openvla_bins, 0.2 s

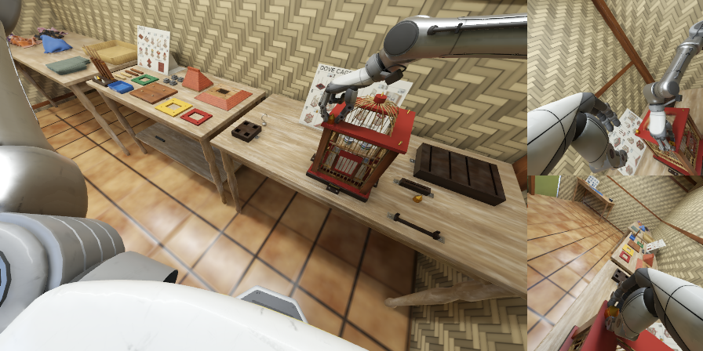R 216 -182 552, 1 65 76, -84 -41 36, 15, tips 16 35 134, 26 66 135, 6 67 135, -11 44 66. L 37 -396 335, 32 50 80, -87 49 4, 42, tips 14 -22 134, 25 -80 135, 7 -80 135, -11 -80 131. Base. Camera 584, 0 -64 -77

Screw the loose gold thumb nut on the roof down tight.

128 128 127 128 167 174 1 128 128 128 128 128 128 128 128 128 128 128 127 128 128 128 128 128 128 103 128 128 128 128 128 128 128 128 128 128 128 128 128 128 128
